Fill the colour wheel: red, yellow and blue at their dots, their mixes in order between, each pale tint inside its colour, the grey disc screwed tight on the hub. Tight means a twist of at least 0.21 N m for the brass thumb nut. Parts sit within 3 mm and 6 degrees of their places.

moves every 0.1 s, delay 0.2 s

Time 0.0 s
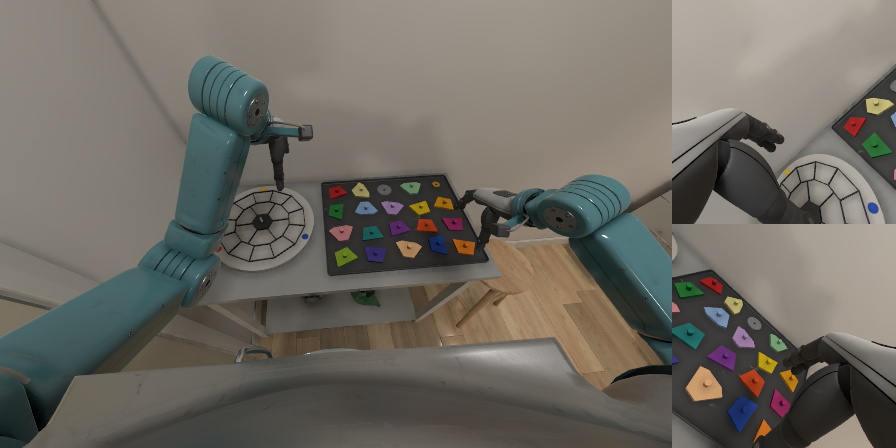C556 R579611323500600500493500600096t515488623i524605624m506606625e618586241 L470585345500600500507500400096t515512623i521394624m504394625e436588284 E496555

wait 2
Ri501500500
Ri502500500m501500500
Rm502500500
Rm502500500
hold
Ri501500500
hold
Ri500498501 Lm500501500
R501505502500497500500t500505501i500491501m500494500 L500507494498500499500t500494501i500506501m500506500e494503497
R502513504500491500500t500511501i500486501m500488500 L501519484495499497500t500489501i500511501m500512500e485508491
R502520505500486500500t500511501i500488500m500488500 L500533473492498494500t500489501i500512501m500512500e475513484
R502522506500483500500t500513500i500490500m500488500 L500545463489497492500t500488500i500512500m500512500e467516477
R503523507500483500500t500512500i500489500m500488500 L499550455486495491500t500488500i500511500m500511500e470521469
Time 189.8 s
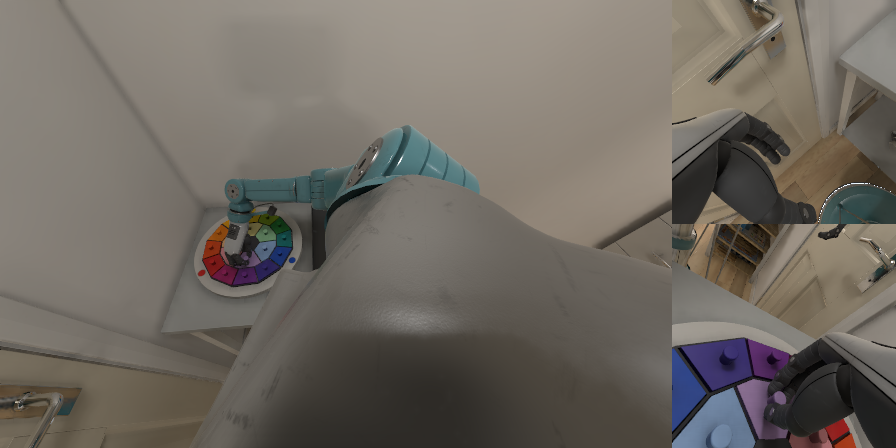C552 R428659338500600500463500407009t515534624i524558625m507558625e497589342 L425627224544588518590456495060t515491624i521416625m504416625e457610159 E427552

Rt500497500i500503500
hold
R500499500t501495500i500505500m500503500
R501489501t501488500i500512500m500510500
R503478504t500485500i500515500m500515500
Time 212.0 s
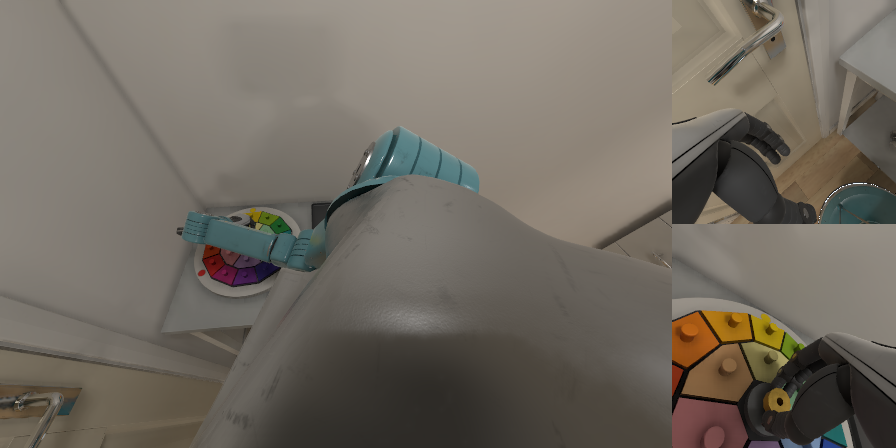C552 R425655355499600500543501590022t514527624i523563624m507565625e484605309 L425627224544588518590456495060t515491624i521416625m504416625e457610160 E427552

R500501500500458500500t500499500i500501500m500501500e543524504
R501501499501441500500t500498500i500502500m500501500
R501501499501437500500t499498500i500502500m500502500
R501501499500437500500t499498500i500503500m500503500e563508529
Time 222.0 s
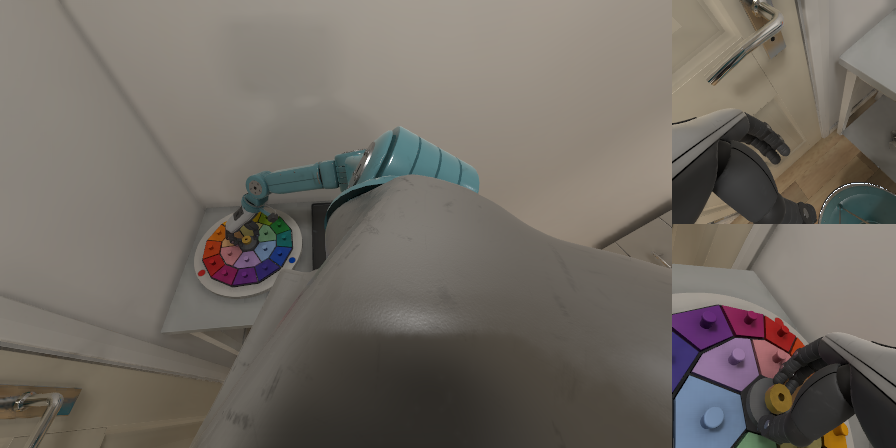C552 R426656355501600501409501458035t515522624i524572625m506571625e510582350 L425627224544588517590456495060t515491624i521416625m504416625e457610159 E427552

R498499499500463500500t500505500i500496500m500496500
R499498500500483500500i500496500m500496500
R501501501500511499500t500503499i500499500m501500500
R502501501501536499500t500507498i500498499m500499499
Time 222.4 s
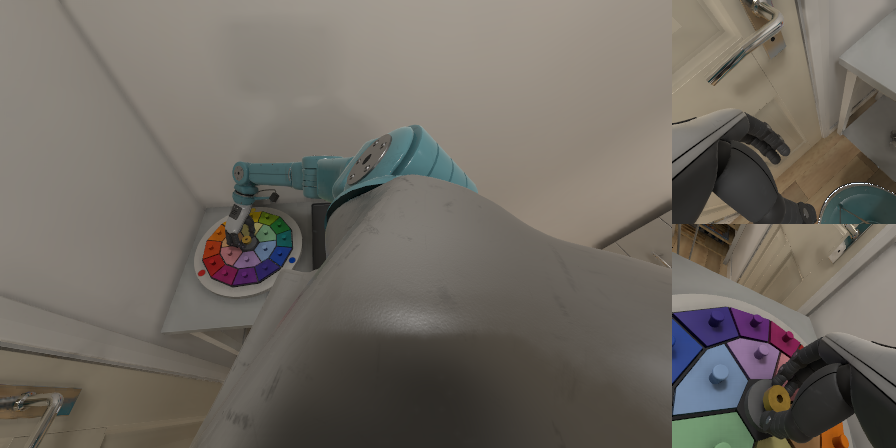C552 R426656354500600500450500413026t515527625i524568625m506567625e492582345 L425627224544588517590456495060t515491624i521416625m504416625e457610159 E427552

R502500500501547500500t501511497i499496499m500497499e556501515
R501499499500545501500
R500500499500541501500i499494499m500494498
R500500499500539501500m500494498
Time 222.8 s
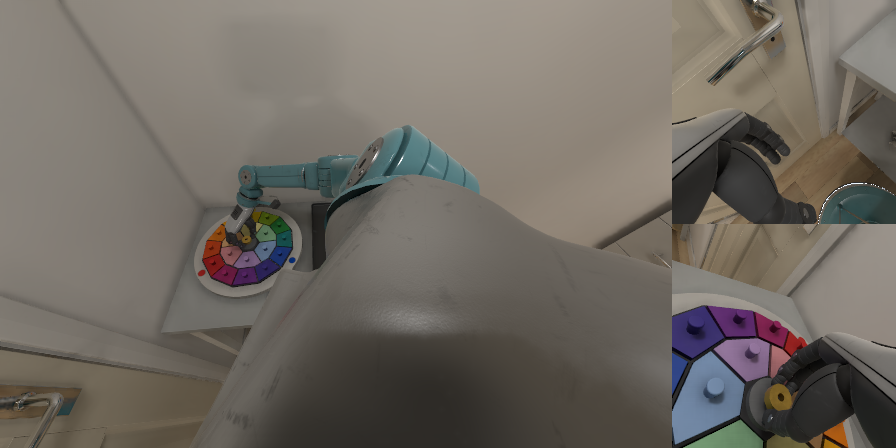C552 R426656355501600501422501438023t514529624i524567625m506567625e504583348 L425627224544588518590456495060t515491624i521416625m504416625e457610159 E427552

R500499499499538501500t502509498m500494498e520501501
R500499498499536501500
R500500498500535501500
R499500498500541500500
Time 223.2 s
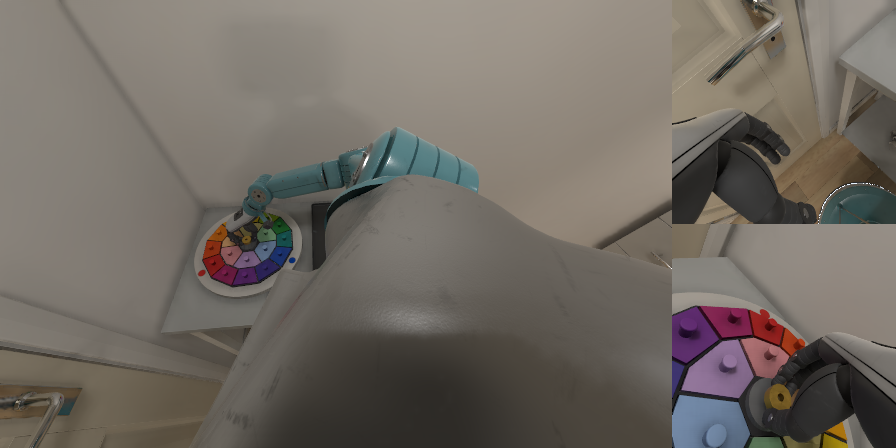C552 R426656355501600500400501491022t515530624i524567625m506566625e515582350 L425627224544588517590456495060t515491624i521416625m504416625e457610159 E427552

R499499499500550500500
R499499499501557500500t504510497
R499499500501560500500
R499499500501562500500
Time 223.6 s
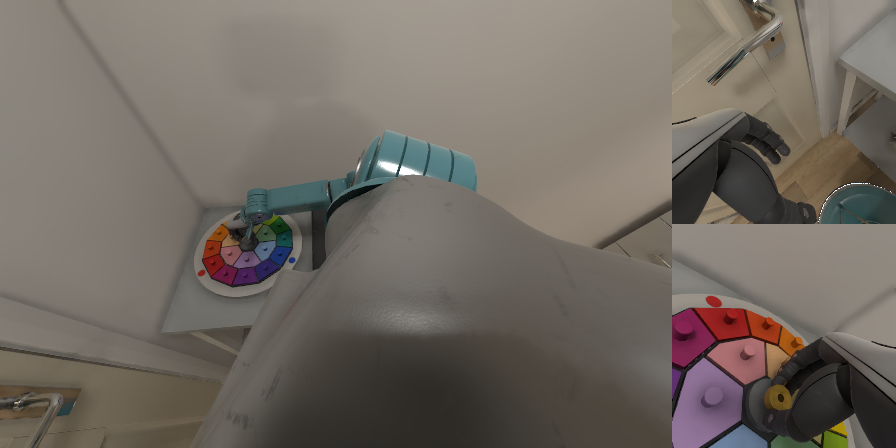C552 R426656354501600499413501548022t514529624i524566625m506566625e518592342 L425627224544588517590456495060t515491624i521416625m504416625e457610159 E427552

R499499500501562500500
R499499500501562499500
R498499500501563499500
R498499500501563499500e434484476
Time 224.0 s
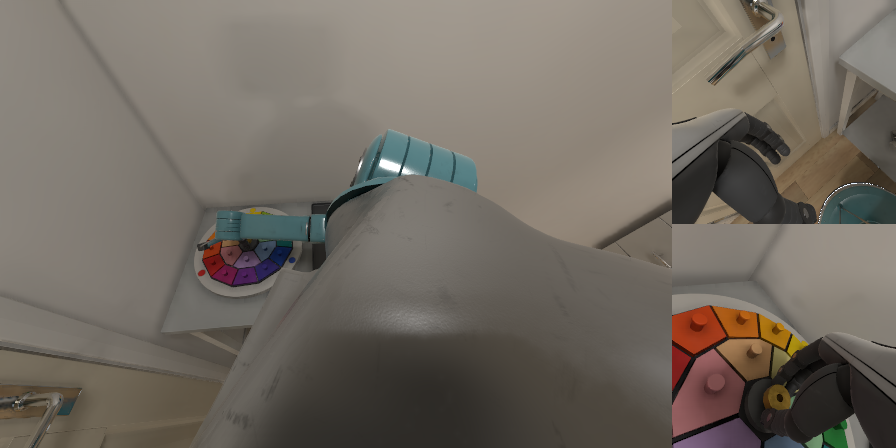C552 R426656354499600499482501598022t516528624i523566625m506565625e504605323 L425627224544588517590456495060t515491624i521416625m504416625e457610159 E427552

R499499501501562499500
R499499500501535499500t501506499i500498499m500498499
R499499500500487499500t501500500i500501500m500500501
R500499501500452499500t501499500i500501500m500501500
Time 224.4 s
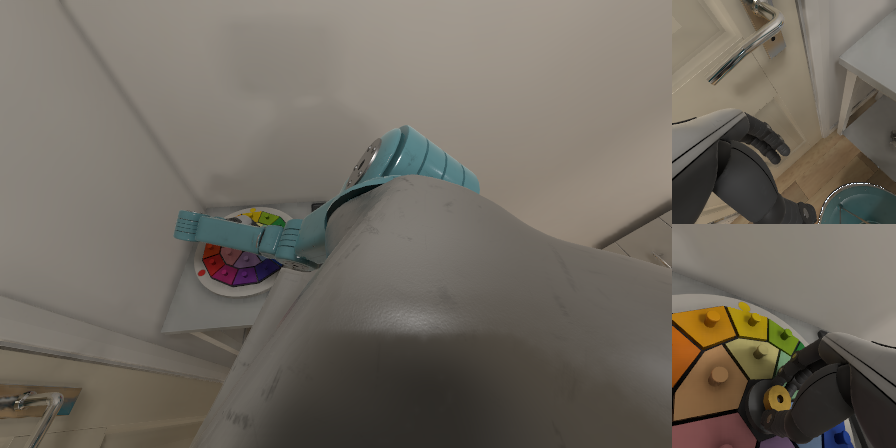C552 R426656354499600500566501575022t515528624i523565625m506564624e478600313 L425627224544588517590456495060t515491624i521416625m504416625e457610160 E427552

R501499500500439500500t501498500i500502500m500501500
R501500499500437499500t500499500m500502499e563510529
R501501499500437499500t500498500i500503500m500503500
R501501499499437499500t499497500i500503500m500503500
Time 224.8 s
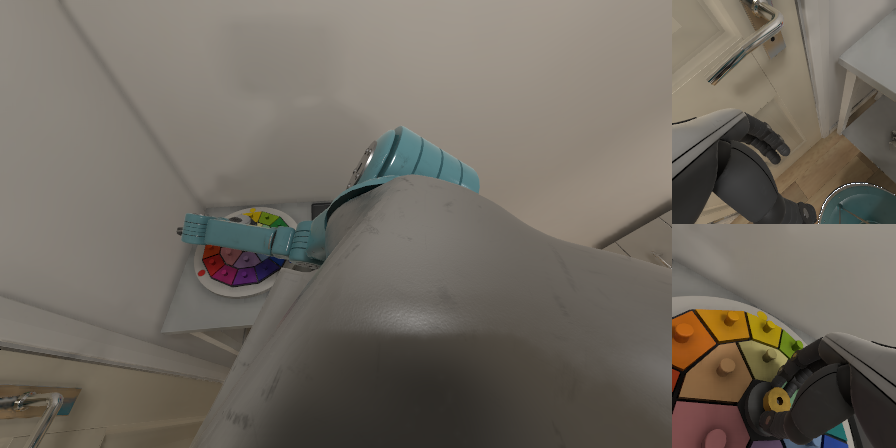C552 R425656355499600500526500596026t516525624i523567625m506566625e491605316 L425627224544588518590456495060t515491624i521416625m504416625e457610159 E427552

R501500499499437500500e547475545
R501500499499438500500i500502500m500503500
R501500499499440500500
R501500499499445500500
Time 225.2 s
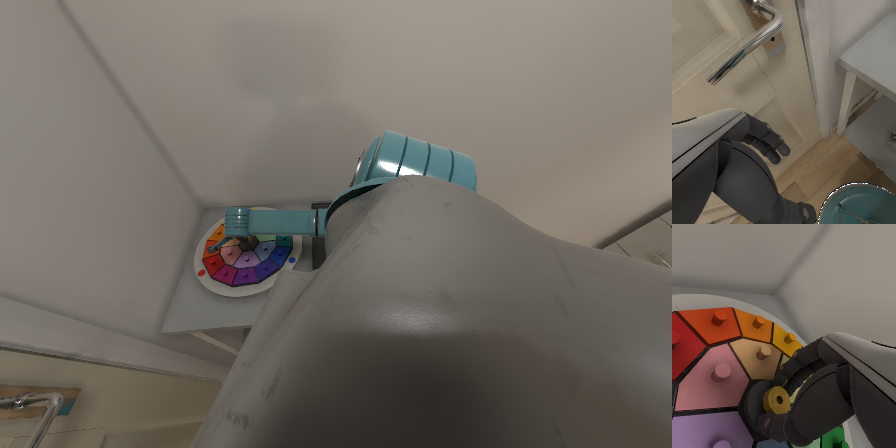C552 R425656354501600501441500580032t516523624i523570625m506569625e513601332 L425627224544588518590456495060t515491624i521416625m504416625e457610159 E427552

R501499501499455501500
R501499502499462501500
R500499503499465500500
R500499503500465500500
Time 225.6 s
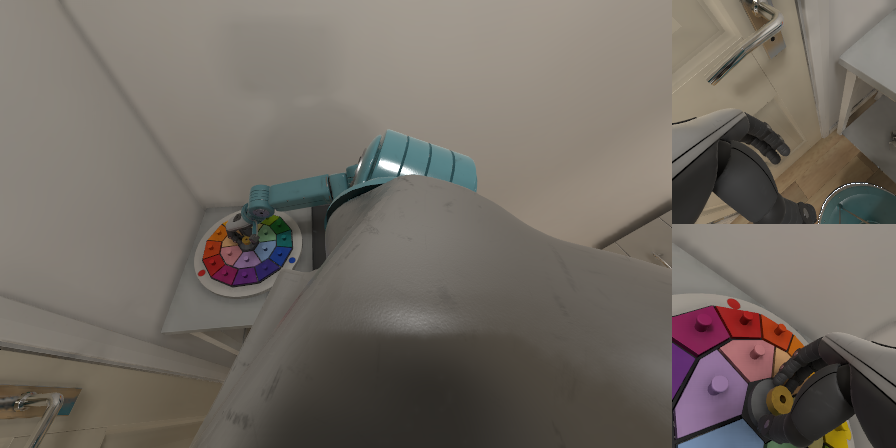C552 R426657354501600501401501516034t515522624i523571625m506571625e518586347 L425627224544588518590456495060t515491624i521416625m504416625e457610159 E427552

R499500502500464500500
R499500501499464500500
R499499500499461500500t500505500i500497500m500497500
R499500500500454500500i500496500m500496500
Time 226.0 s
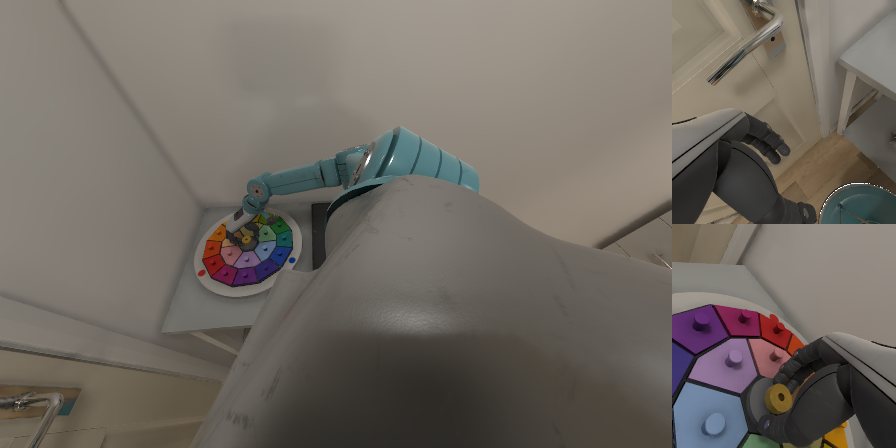C552 R426657355501600501406501465034t515522624i523571625m506571625e512581351 L425627224544588517590456495060t515491624i521416625m504416625e457610159 E427552

R499500500500452500500t500505500
R499499499500468500500t500504500i500496500m500496500
Rt500501500i500501500m500501500
Rt500505499i500499500m500499500
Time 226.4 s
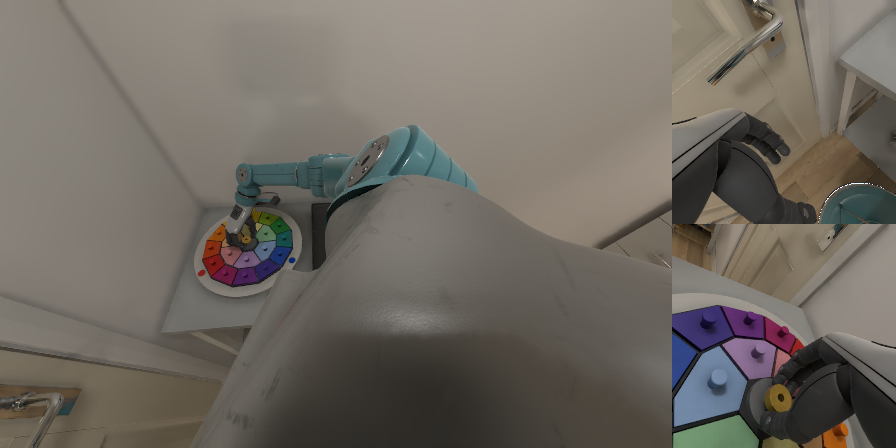C552 R426657355500600500444500417027t515526624i524568625m506568625e494582346 L425627224544588517590456495060t515491624i521416625m504416625e457610159 E427552

R501500501500500499500t500509498i500497499m500497499
hold
R500500500500500500500t501505499
Rt500506499i499496500m500495499
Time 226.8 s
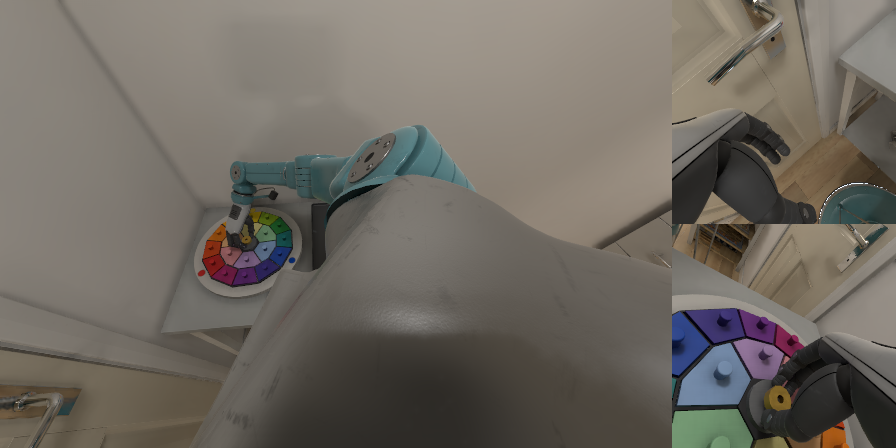C552 R426656355500600500454500411024t515529624i524568625m506568625e489581345 L425627224544588517590456495060t515491624i521416625m504416625e457610159 E427552

hold
R500500500500504500500t501507498i499496499
R500501501501522500500
R500501501501541500500e551502516
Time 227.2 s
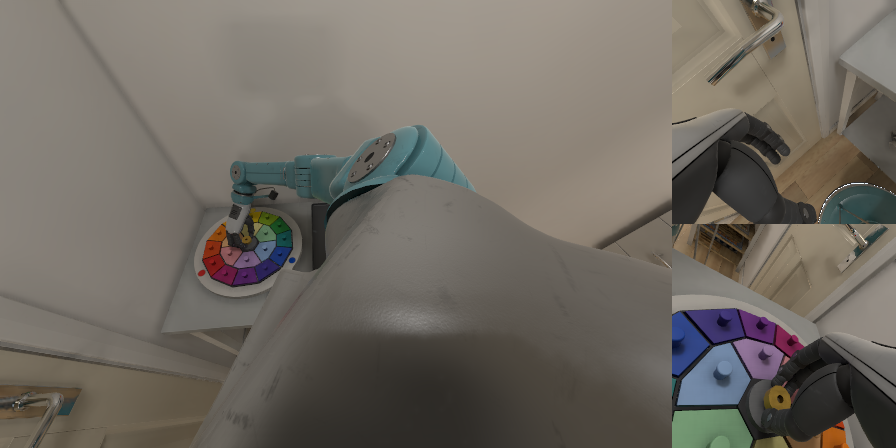C552 R426656354500600500454500411023t515529624i524567626m506567625e489581345 L425627224544588518590456495060t515491624i521416625m504416625e457610159 E427552

R501500500500546500500t501509498i500495499
R501500499499542501500t501509498i499494499m500496498
R501500499499538501500m500495498
R501500499500536501500t502509498
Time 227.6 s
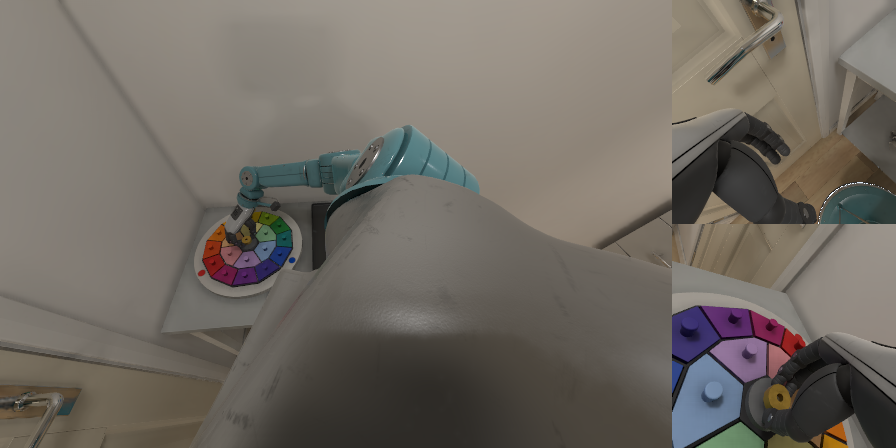C552 R426656355501600501419501442022t515530624i524567625m506566625e505582349 L425627224544588518590456495060t515491624i521416625m504416625e457610159 E427552

R500500499500535500500t503510498e517500501
R500500498500534500500
R500500498500533501500
R499500498500539501500
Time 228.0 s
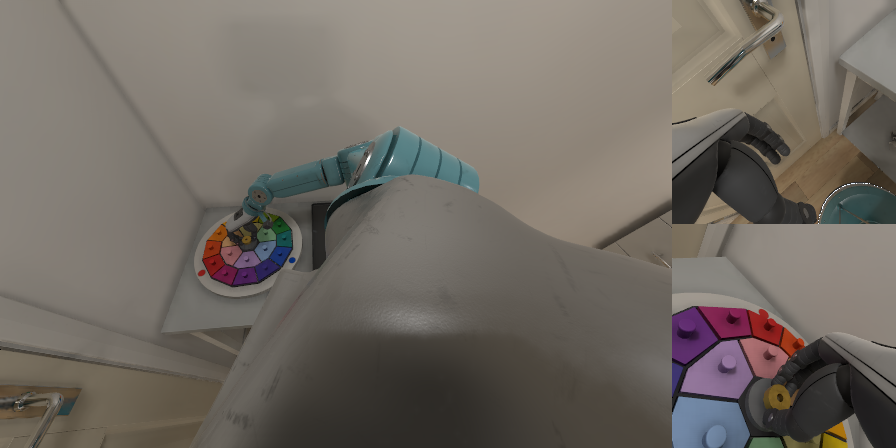C552 R426656354501600500400501491022t514530624i524567625m506566625e515580352 L425627224544588518590456495060t515491624i521416625m504416625e457610159 E427552

R499500498500548500500
R499500499501556500500t504508498
R499500500501560500500
R499499500501562500500t504507498i500495499m500496499
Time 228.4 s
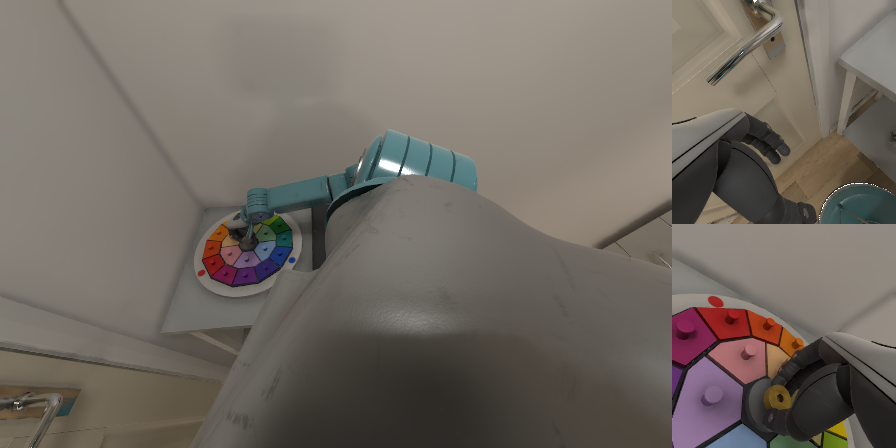C552 R426656354501600499411501546022t514530624i523567625m506566625e518589344 L425627224544588517590456495060t515491624i521416625m504416625e457610159 E427552

R498499500501563500500
R498499500501563500500m500497499
R498499500501563499500t503509498i499497499m500498499e438500465
R498499500501562499500
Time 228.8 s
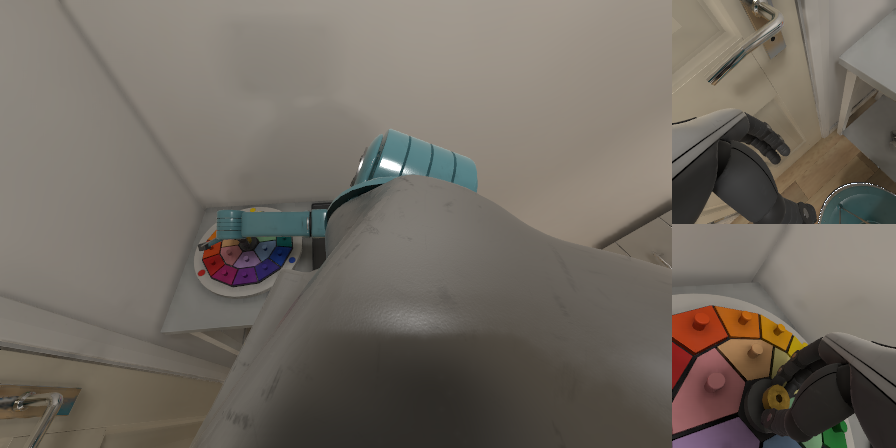C552 R426656354499600499491501600022t515528624i524566625m506564625e499605322 L425627224544588517590456495060t515491624i521416625m504416625e457610160 E427552

R498499501501562499500
R498499500501539499500t502506499i500498500m500499500
R499499500501493499500t501501500i501500500m500499500
R500499500500455500500t501498500i500501500m500500499e544519513
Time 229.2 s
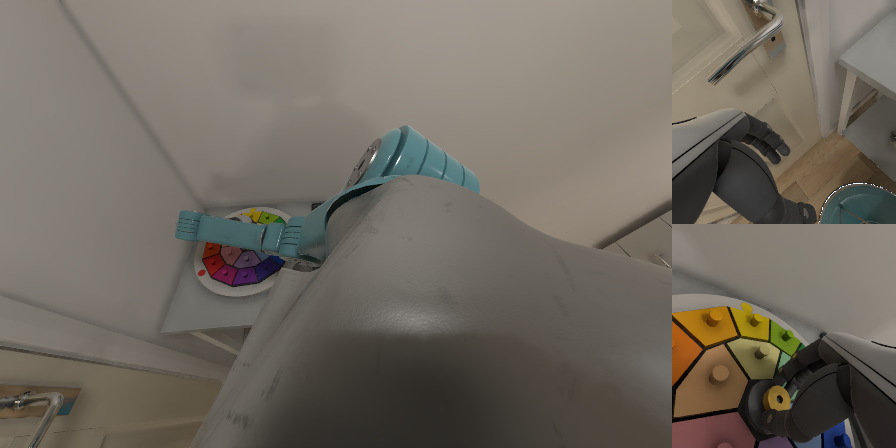C552 R426656354499600499564501577022t514528624i523565625m506565625e479600314 L425627224544588517590456495060t515491624i521416625m504416625e457610160 E427552

R501499500500440500500t501498500i500501500m500501500
R500500499500437499500t500498500i500502500m500502500
R500501499500437499500t500498500i500503500m500503500e558497536
R501501499500437500500t499496500i500504500m500504500
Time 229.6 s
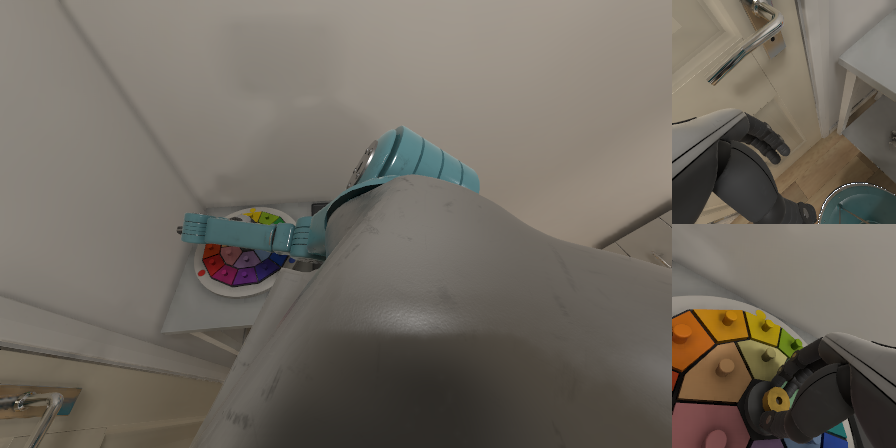C552 R425656354499600500518500598026t516525625i524567625m506566625e497605321 L425627224544588518590456495060t515491624i521416625m504416625e457610159 E427552

R502500499500437500500m500504500
R501500499499438500500t500498500i500502500e535465545
R500500499499440500500
R501500500499445500500
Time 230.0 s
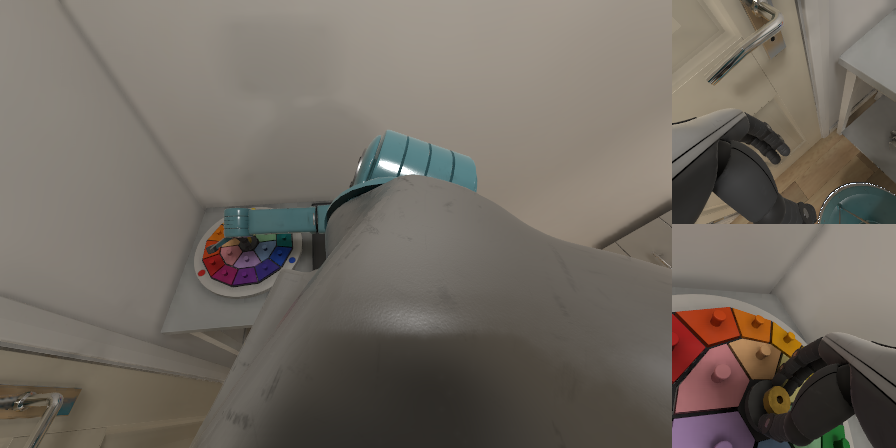C552 R426656354500600501442500582033t515522625i524571625m506570625e513600333 L425627224544588518590456495060t515491624i521416625m504416625e457610159 E427552

R501499502499455500500
R501499503499464501500
R500500503500467501500
R500500503500467500500
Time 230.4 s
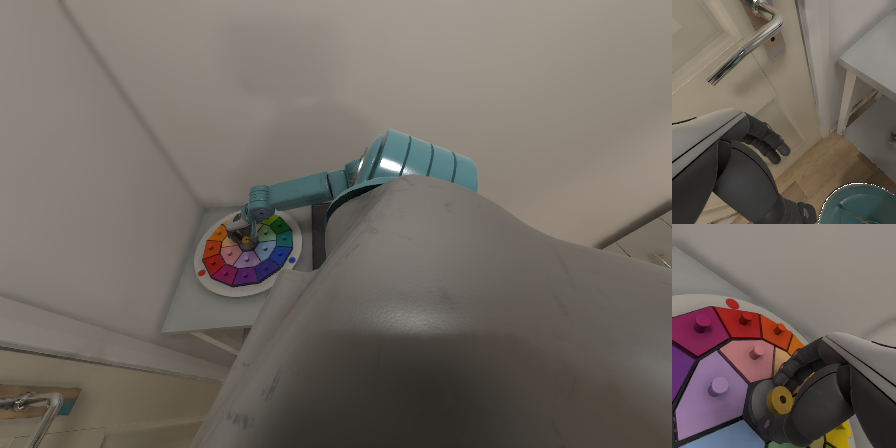C552 R426656353501600500402501517035t515522624i524571625m506571625e517584349 L425627224544588518590456495060t515491624i521416625m504416625e457610159 E427552

R499499502500467500500
R499499500499466500500
R499499500499465500500t500503500i500498500m500499500
R499500500500459500500t500506500i500495500m500496500
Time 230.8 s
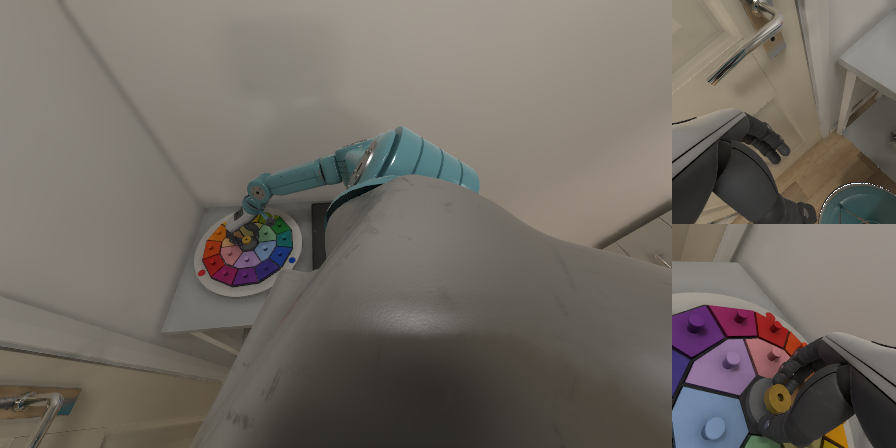C552 R426656355501600501404501470035t515522624i524571625m506571625e512579352 L425627224544588517590456495060t515491624i521416625m504416625e457610159 E427552

R499501501500452500500
R499499500500459500500t500505500i500495500m500496500
R499498499500478500500t500501500i500499500m500501500
R501500500501505499500t500504499i499498500m500499500
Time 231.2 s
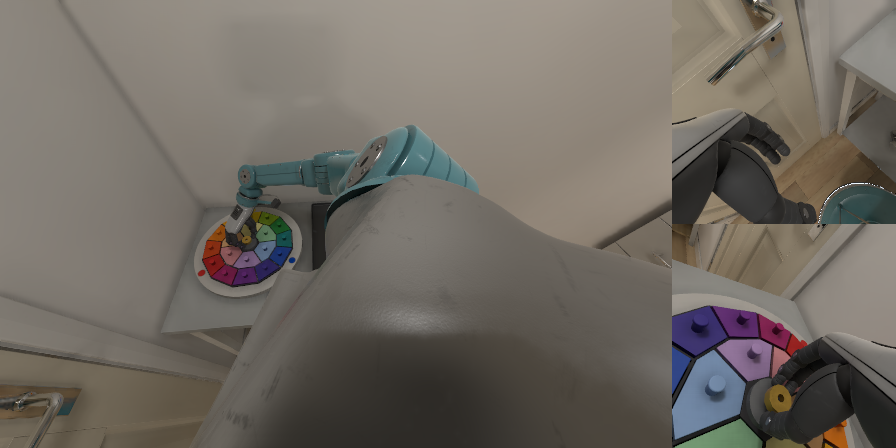C552 R426657355500600500437500422027t515526625i524568626m506568625e496582347 L425627224544588517590456495060t515491624i521416625m504416625e457610159 E427552

R501501501501532499500t501509498i499496499m500498499e540501514
R501501501501546500500t501511497i499495499m500496499
R501500499500544501500i499494498
R501499499500539501500t502510498i499492498m500495499
